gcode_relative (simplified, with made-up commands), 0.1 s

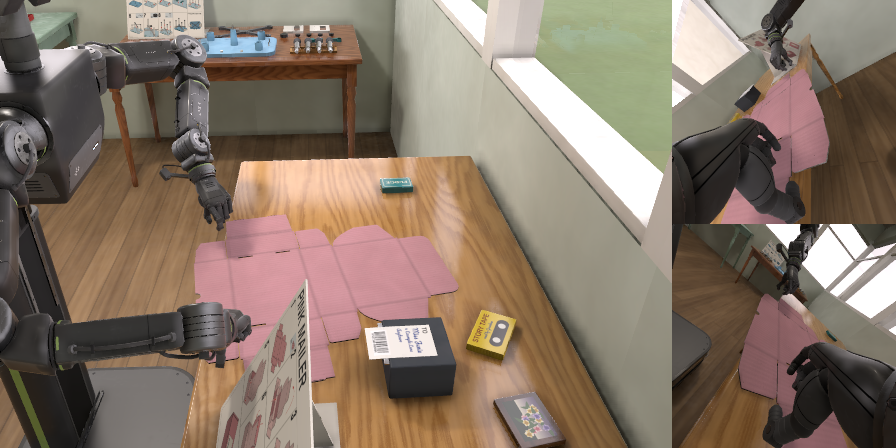R 420 -309 816, 2 15 -99, 14 98 15, 28, tips 13 11 90, 13 67 91, 5 37 62, -9 34 55, -18 33 50. L 340 97 816, 8 -14 -99, -52 84 -16, 28, tips 13 -11 91, 13 -68 92, 5 -37 63, -8 -34 56, -18 -33 51. Base. Camera 599 -1099 1567, 2 85 -53, 100 -3 -1

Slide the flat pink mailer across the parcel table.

T1 G91 G1 X-1.1 Y0.6 Z0.7 A0.0 B0.0 C0.0 S28.2
T2 G91 G1 X0.0 Y0.0 Z0.0 A0.0 B0.0 C0.0 S28.5
